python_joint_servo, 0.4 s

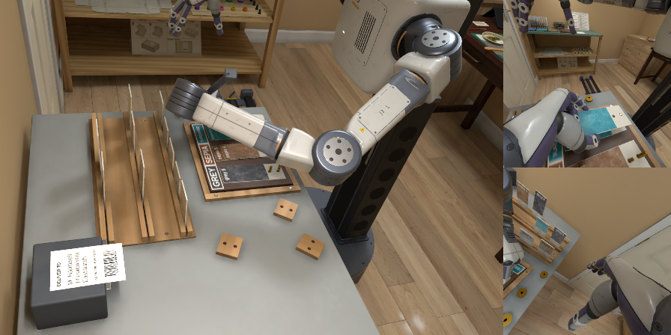R joints 92 41 -79 120 -118 92 -105, 520 -115 192, 0 0 -100, 100 0 0, 96, tips 15 -12 123, 21 106 124, 4 106 125, -13 107 122, -28 104 102. L joints 60 27 -59 74 113 -97 -32, 467 79 54, -66 1 -75, 1 100 0, 33, tips 15 -14 124, 15 -79 125, 6 -44 66, -10 -42 59, -22 -40 54. Torso joints 638. Camera 799 936 731, -33 -67 -67, -94 29 17
right.servo_j([1.613, 0.722, -1.375, 2.091, -2.064, 1.602, -1.825])
right.gripper.move(0.096)
right.move_thumb(0.015, -0.012, 0.123)
right.move_index(0.021, 0.106, 0.124)
right.move_middle(0.004, 0.106, 0.125)
right.move_ring(-0.013, 0.107, 0.122)
right.move_little(-0.028, 0.104, 0.102)
left.servo_j([1.039, 0.466, -1.023, 1.285, 1.971, -1.699, -0.556])
left.gripper.move(0.033)
left.move_thumb(0.015, -0.014, 0.124)
left.move_index(0.015, -0.079, 0.125)
left.move_middle(0.006, -0.044, 0.066)
left.move_ring(-0.010, -0.042, 0.059)
left.move_little(-0.022, -0.040, 0.054)
torso.move(0.638)

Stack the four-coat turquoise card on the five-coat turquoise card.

left.servo_j([1.021, 0.449, -1.032, 1.239, 1.960, -1.703, -0.587])
left.gripper.move(0.018)
left.move_thumb(0.015, -0.020, 0.123)
left.move_index(0.016, -0.073, 0.125)
left.move_middle(0.006, -0.045, 0.066)
left.move_ring(-0.011, -0.042, 0.059)
left.move_little(-0.021, -0.040, 0.054)
